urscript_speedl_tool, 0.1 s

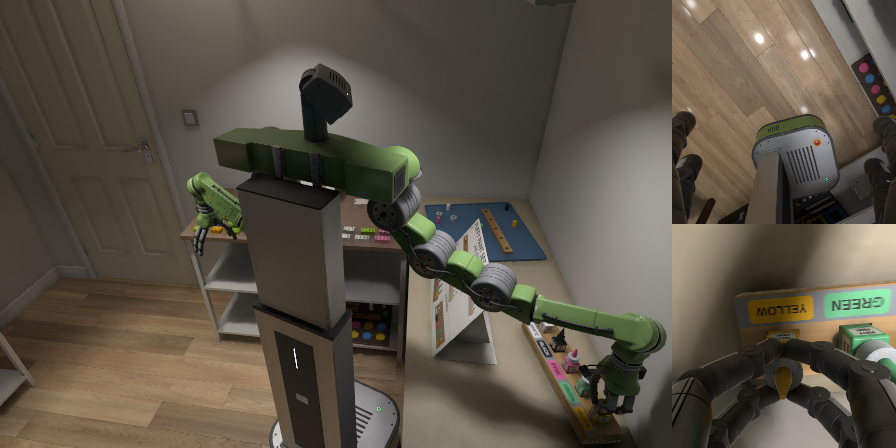R 618 961 623, 0 100 0, 4 0 100, 0, tips 19 -8 145, 18 8 145, -18 7 145, -18 -8 145. L -519 899 1318, 0 100 0, 73 0 68, 126, tips 18 74 147, 18 -74 147, -18 -74 147, -18 74 147. Base. Camera 1061, -3 54 84, 100 5 0

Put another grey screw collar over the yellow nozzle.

speedl(in_tool([0.001, 0.003, 0.003, -0.01, -0.05, 2.19]), a=5) # right
rq_move(255) # right
set_thumb([0.000, 0.000, 0.000]) # right
set_index([0.000, 0.000, 0.000]) # right
set_middle([0.000, 0.000, 0.000]) # right
set_ring([0.000, 0.000, 0.000]) # right
speedl(in_tool([0.000, 0.000, 0.000, 0.00, 0.00, 0.00]), a=5) # left
rq_move(0) # left
set_thumb([0.000, 0.000, 0.000]) # left
set_index([0.000, 0.000, 0.000]) # left
set_middle([0.000, 0.000, 0.000]) # left
set_ring([0.000, 0.000, 0.000]) # left
set_base([0.000, 0.000, 0.00])
